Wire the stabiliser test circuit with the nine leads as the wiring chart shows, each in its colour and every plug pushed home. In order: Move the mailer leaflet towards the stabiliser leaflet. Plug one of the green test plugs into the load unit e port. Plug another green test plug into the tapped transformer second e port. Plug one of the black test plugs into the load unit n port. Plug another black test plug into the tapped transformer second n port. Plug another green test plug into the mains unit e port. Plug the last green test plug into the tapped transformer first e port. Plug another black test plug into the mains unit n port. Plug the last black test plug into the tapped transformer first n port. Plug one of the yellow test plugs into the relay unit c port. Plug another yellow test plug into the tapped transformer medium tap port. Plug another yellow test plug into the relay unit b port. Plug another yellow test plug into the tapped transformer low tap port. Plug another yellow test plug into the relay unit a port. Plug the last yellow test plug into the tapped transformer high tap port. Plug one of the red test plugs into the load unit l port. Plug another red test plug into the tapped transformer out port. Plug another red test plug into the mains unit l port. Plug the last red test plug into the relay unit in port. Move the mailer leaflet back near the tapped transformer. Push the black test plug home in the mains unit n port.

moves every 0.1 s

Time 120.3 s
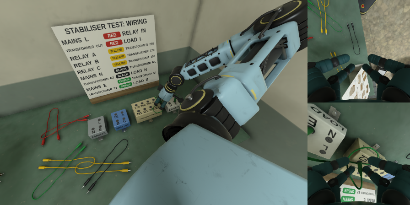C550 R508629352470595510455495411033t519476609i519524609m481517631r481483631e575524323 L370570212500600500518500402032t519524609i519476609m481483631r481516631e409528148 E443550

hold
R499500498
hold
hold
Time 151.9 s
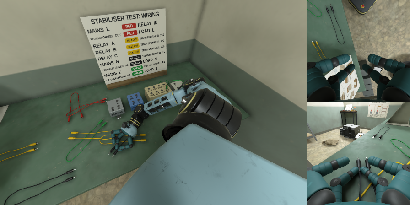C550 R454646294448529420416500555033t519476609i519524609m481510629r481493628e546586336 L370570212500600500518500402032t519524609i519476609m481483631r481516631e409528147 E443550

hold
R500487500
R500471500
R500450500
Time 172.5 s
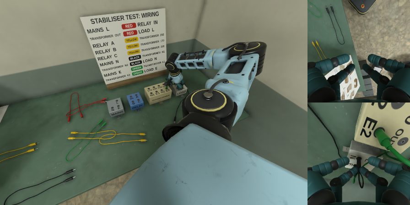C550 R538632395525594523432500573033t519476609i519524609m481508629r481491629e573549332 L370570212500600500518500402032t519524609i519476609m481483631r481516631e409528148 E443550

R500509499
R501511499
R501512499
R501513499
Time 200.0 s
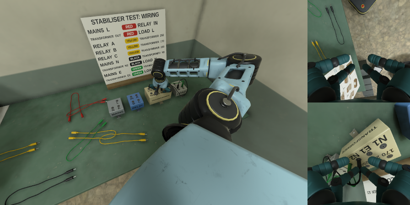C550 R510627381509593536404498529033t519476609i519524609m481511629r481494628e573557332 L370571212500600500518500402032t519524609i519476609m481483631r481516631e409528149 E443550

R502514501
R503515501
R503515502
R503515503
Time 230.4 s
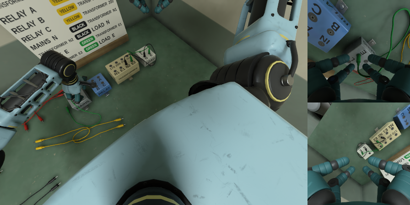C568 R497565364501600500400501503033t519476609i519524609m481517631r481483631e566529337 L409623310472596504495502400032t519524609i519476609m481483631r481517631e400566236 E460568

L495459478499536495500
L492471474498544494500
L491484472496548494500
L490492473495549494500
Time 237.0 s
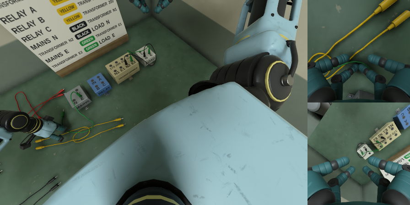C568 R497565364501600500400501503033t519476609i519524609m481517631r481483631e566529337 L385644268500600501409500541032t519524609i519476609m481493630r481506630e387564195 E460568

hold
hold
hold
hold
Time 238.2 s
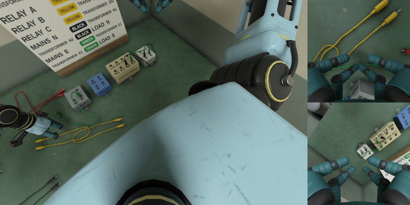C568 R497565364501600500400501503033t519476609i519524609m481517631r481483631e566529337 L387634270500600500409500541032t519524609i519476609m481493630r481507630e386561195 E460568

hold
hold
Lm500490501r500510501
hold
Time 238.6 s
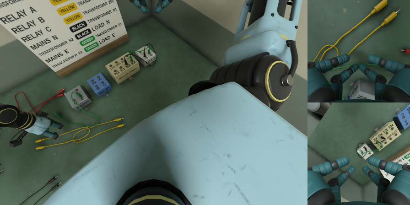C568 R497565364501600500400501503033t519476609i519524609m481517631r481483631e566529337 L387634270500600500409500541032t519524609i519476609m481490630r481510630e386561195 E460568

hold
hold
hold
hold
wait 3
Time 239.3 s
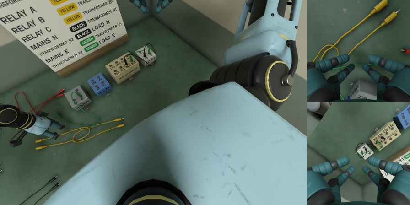C568 R497565364501600500400501503033t519476609i519524609m481517631r481483631e566529337 L387634270500600499409500541032t519524609i519476609m481483631r481517631e386561195 E460568

L498493503493511504500
L495487507486523509500
L493486512481533514500
L493488514479538517500
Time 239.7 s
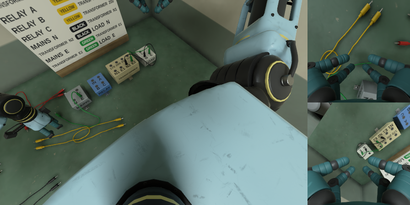C568 R497565364501600500400501503033t519476609i519524609m481517631r481483631e566529337 L385631272489599487421500561032t519524609i519476609m481483631r481517631e386560202 E460568

L494492515480539520500e506493546
L495494514482540523500
L496495513485540525500
L497496511487540527500
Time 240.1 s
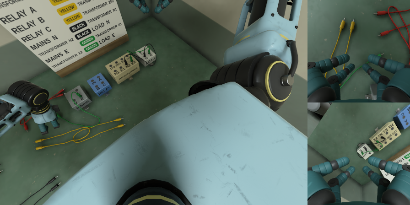C568 R497565364501600500400501503033t519476609i519524609m481517631r481483631e566529337 L382629276459589479454500589032t519524609i519476609m481483631r481517631e387559214 E460568

L498497510490540528500
L499498509493540528500
L500498508496540528500
L501498507499540528500
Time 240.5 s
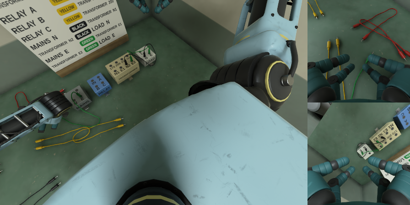C568 R497565364501600500400501503033t519476609i519524609m481517631r481483631e566529337 L381628279429570498497500600032t519524609i519476609m481483631r481517631e388557219 E460568

L500499506503540528500
L499500506506540528500
L497502506509540527500
L496506507511539525500e496512475
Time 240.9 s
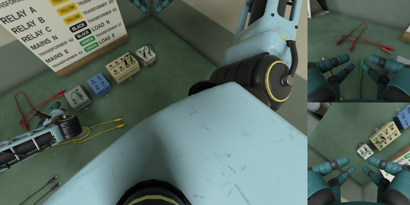C568 R497565364501600500400501503033t519476609i519524609m481517631r481483631e566529337 L380628283418545535539500592032t519524609i519476609m481483631r481517631e387557216 E460568

L497517505510532519500e499525472
L498526503508523513500e503533475
L499524500505514508500e504526484
L499515499
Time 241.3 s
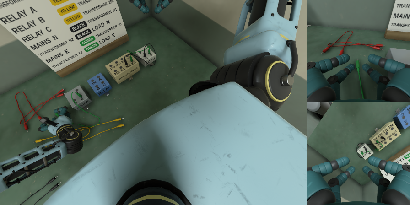C568 R497565364501600500400501503033t519476609i519524609m481517631r481483631e566529337 L379634285424530558560500580032t519524609i519476609m481483631r481517631e388564209 E460568

hold
hold
hold
hold
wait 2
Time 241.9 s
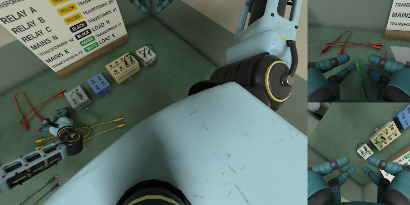C568 R497565364501600500400501503033t519476609i519524609m481517631r481483631e566529337 L379635285425528559562500579032t519524609i519476609m481483631r481517631e388566208 E460568

L497507502500493499500
L494513505501488499500
L495516505501488499500
L498515503
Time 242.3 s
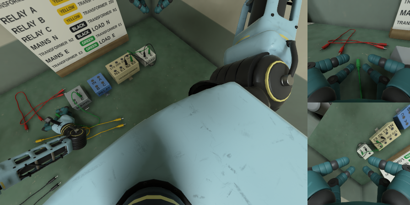C568 R497565364501600500400501503033t519476609i519524609m481517631r481483631e566529337 L377639286419529551554499584032t519524609i519476609m481483631r481517631e390569212 E460568

L500510500
hold
L500502498
hold
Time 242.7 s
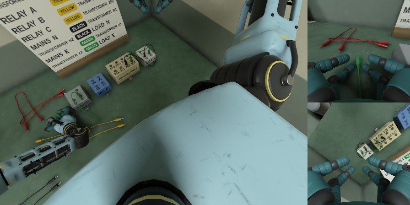C568 R497565364501600500400501503033t519476609i519524609m481517631r481483631e566529337 L377641287418529550552499585032t519524609i519476609m481483631r481517631e391572214 E460568

hold
Lm500501501
Lr500500501
L500500499499499500500m500501502
L500501499499497501500
L500501500499497501500m500500501
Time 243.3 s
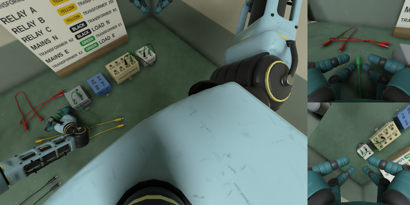C568 R497565364501600500400501503033t519476609i519524609m481517631r481483631e566529337 L377640287417529548551500586032t519524609i519476609m481484632r481517632e391572214 E460568

Lm500499500
Lm500499498r500500499
Lm500497498
Lm500496498r500501499
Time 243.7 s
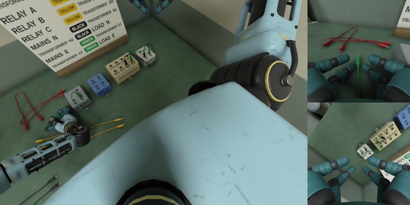C568 R497565364501600500400501503033t519476609i519524609m481517631r481483631e566529337 L377641287417528547550501587032t519524609i519476609m481482631r481516631e392572215 E460568

Lm500497498r500502499
hold
hold
L500500498501499499500
hold
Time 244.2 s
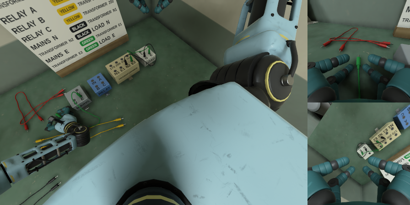C568 R497565364501600500400501503033t519476609i519524609m481517631r481483631e566529337 L377641287417528547549500587032t519524609i519476609m481480629r481517630e392572215 E460568

hold
Lm500507502r500499502
Lr500496502
Lm500507502r500494502
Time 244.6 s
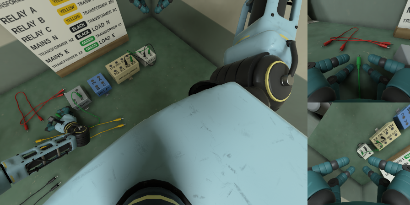C568 R497565364501600500400501503033t519476609i519524609m481517631r481483631e566529337 L377641286416529547549499587032t519524609i519476609m481482630r481517630e392572215 E460568

Lm500507501
Lm500505501r500497501
Lm500517493r500483493
hold
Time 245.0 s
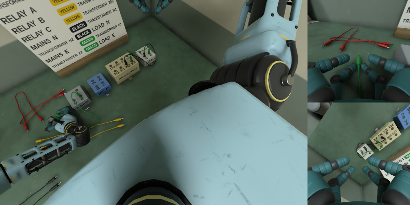C568 R497565364501600500400501503033t519476609i519524609m481517631r481483631e566529337 L377640286416529547549499587032t519524609i519476609m481489632r481511632e392572215 E460568

Lm500512494r500487494
Lm499510495r499489495
Lm498510495r499489495
Lm498510495r498489495
Lm498510495r498489495
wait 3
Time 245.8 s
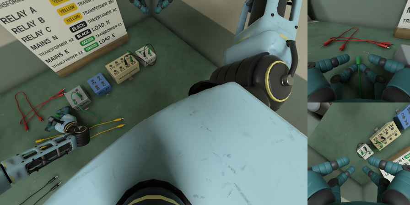C568 R497565364501600500400501503033t519476609i519524609m481517631r481483631e566529337 L377641287416529547549499587032t519524609i519476609m481491630r481509631e392572215 E460568

L500489500499497497500
L499475500497494494500
L498454502495489490500
L499439503494485485500
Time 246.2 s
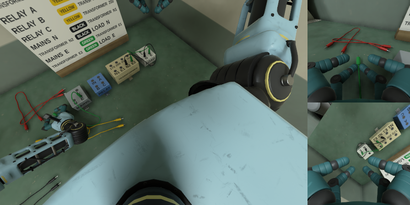C568 R497565364501600500400501503033t519476609i519524609m481517631r481483631e566529337 L377637287416533543545499589032t519524609i519476609m481491630r481509631e390569213 E460568

L501427505493481481500
L503422507493477477500
L506424510493474473500e497463518
L510431513494472470500e501459527
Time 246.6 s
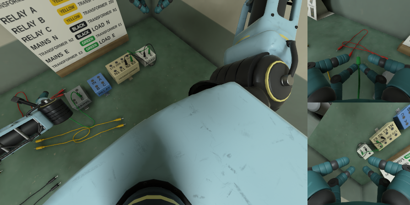C568 R497565364501600500400501503033t519476609i519524609m481517631r481483631e566529337 L377613288419555519522498598032t519524609i519476609m481491630r481509631e387558214 E460568

L517446518497470466500e507460536
L525462523500469465500e512464541
L533478529503468464500e517478543
L540490534506468465500e520492542
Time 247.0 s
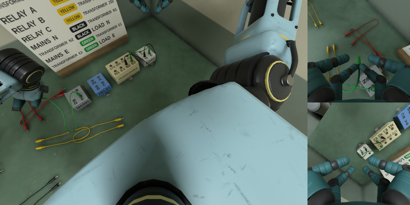C568 R497565364501600500400501503033t519476609i519524609m481517631r481483631e566529337 L383600294442581495488498599032t519524609i519476609m481491630r481509631e390547225 E460568

L546496538509468466500
L551500540512470468500
L555502542514471471500
L557503543515472473500
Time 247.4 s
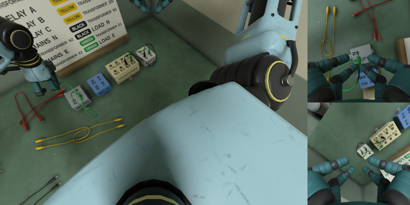C568 R497565364501600500400501503033t519476609i519524609m481517631r481483631e566529337 L399599307477597491455497589032t519524609i519476609m481491630r481509631e396548237 E460568

L559504545516473475500
L560504546517475478500
L562504547519476480500
L563504547519477482500
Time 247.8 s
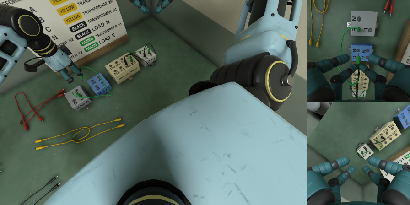C568 R497565364501600500400501503033t519476609i519524609m481517631r481483631e566529337 L418601323502600505431497572032t519524609i519476609m481491630r481509631e403553244 E460568

L564503548519478484500
L564504548518481487500
L563510548515484490500
L558518545512488493500
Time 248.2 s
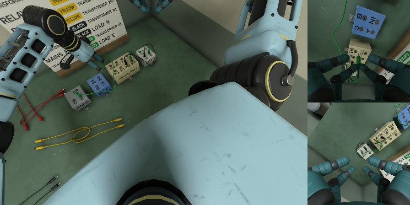C568 R497565364501600500400501503033t519476609i519524609m481517631r481483631e566529337 L438602339514596525416498555032t519524609i519476609m481491630r481509631e412558251 E460568

L544528534509493496500
L528534521506496498500
L514528509
hold
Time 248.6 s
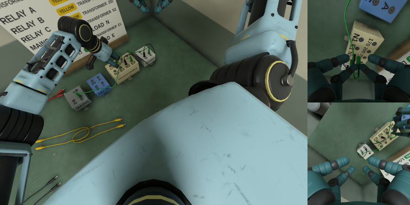C568 R497565364501600500400501504033t519476609i519524609m481517631r481483631e565529337 L450611348516593532413498549032t519524609i519476609m481491630r481509631e421562256 E460568

hold
L500502499
hold
hold
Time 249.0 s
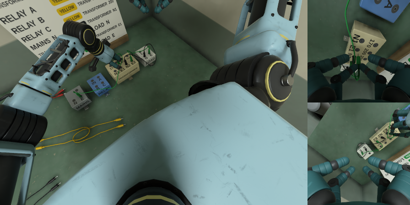C568 R497565364501600500400501503033t519476609i519524609m481517631r481483631e566529337 L450613349515593533413497549032t519524609i519476609m481491630r481509631e422563256 E460568

L501505498500500499500
L501509497
L501510497
L500508498500500499500
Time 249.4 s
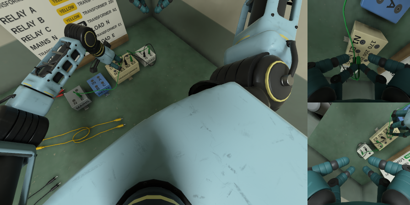C568 R497565364501600500400501503033t519476609i519524609m481517631r481483631e566529337 L450616348516593533413498549032t519524609i519476609m481491630r481509631e422564256 E460568

L500507498
L500506498
L501507498
L500506498
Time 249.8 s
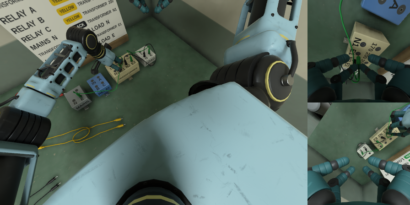C568 R497565364501600500400501503033t519476609i519524609m481517631r481483631e566529337 L450618348517593533413498549032t519524609i519476609m481491630r481509631e422565256 E460568

L500505498
hold
hold
hold
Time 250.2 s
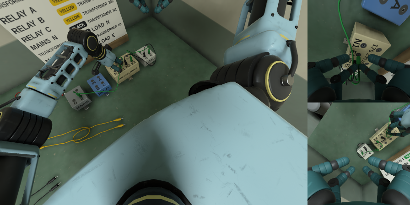C568 R497565364501600500400501503033t519476609i519524609m481517631r481483631e566529337 L450619349517593533413498549032t519524609i519476609m481491630r481509631e422566256 E460568

L500505499
L500509499
L500512498
L500512498
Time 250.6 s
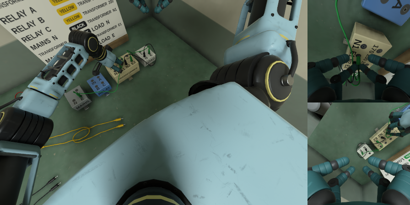C568 R497565364501600500400501503033t519476609i519524609m481517631r481483631e566529337 L451620349517593533413498549032t519524609i519476609m481491630r481508630e423567256 E460568

L499513498
L500514499
L501513500
L501512500
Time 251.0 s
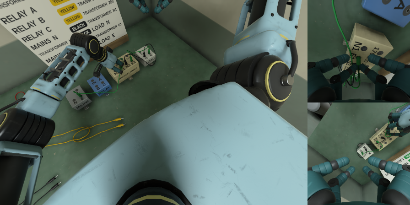C567 R497565364501600500400501503033t519476609i519524609m481517631r481483631e565529338 L450622349517592534413498549032t519524609i519476609m481491629r481509630e423568256 E460568

L501513500
L500513500
hold
L499513501
L498513500
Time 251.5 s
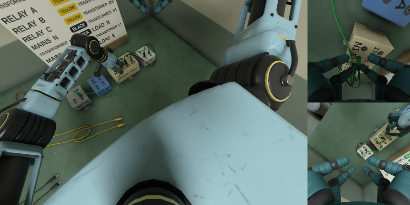C567 R497565365501600500400501504033t519476609i519524609m481517631r481483631e565529339 L450622350518592535413498549032t519524609i519476609m481491629r481509629e423568257 E460568

hold
L498512498
L499511498
L499508498
L500504499
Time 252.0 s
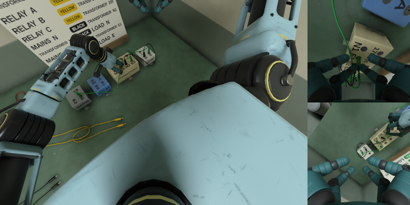C567 R497565365501600500400501503033t519476609i519524609m481517631r481483631e565529338 L450622350518592535413498549032t519524609i519476609m481491629r481509629e422568256 E460568

hold
L500504499
hold
hold
